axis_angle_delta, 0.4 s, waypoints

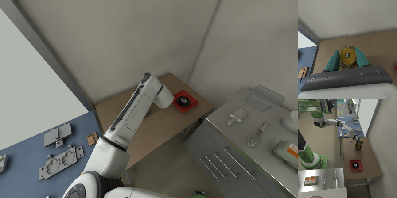R 890 -10 224, 82 6 -57, 7 -100 0, 49. Base. Head -31 50. Camera 508 155 649, 55 -33 -77, -52 -86 0

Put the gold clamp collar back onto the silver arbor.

position: 0.0 0.0 -1.0; rotation: -0.40 -0.84 0.36 0.1; gripper: 6.6
base: 0.0 0.0 0.0
